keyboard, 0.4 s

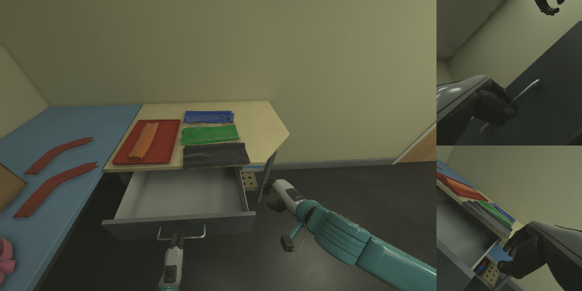R 160 463 272, -20 92 34, -15 -38 91, 20, tips 15 29 124, 21 64 125, 4 64 125. L -129 613 210, -3 49 87, 2 87 -49, 0, tips 15 -45 122, 22 -53 124, 3 -49 123. Base. Head 0 41. Camera 1326, 0 66 75, 100 0 0

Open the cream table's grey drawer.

L> d1 s10
